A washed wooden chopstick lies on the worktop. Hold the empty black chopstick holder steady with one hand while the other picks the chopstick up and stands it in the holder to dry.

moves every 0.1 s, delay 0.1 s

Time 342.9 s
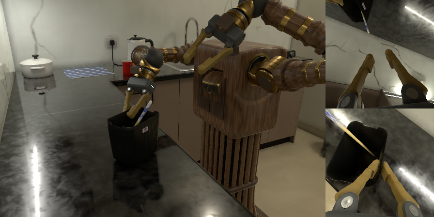C521 R476581443464571439418507557002e485550551 L521533409431563465570545445030e625533407

R509503480
R506505487
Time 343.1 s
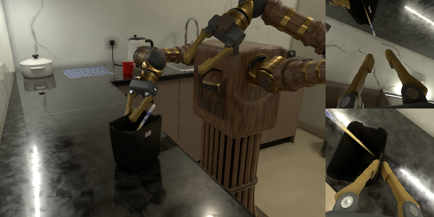C521 R478581437464571439418507557002e488549545 L521533409431563465570545445030e625533407

R504505494
R503503498500500500526
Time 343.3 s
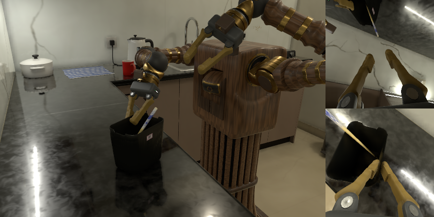C521 R478582434464571439418507557002e490550543 L521533409431563465570545445030e625533407

hold
hold
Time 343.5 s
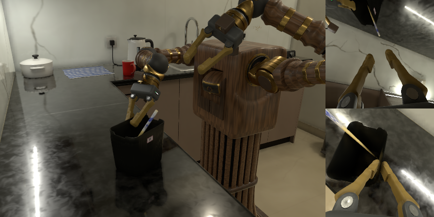C521 R479583433464571439418507557007e490550542 L521533409431563465570545445030e625533407

hold
R502498503
